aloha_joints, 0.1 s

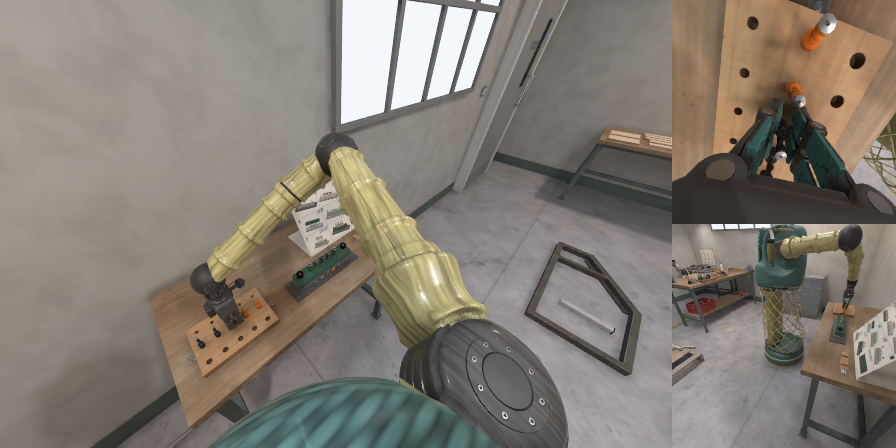R joints 101 28 53 113 -93 -57 -8, 624 -42 870, 0 0 -100, -100 -2 0, 16. Torso joints 750. Base. Camera 114 -56 1608, 57 -51 -64, -66 -75 0
[1.760, 0.480, 0.924, 1.970, -1.626, -0.994, -0.145, 0.14, 0.750, 0.000, 0.000, 0.000]

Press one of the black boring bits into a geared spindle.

[1.803, 0.501, 0.947, 1.997, -1.584, -1.026, -0.161, 0.00, 0.751, 0.000, 0.000, 0.000]
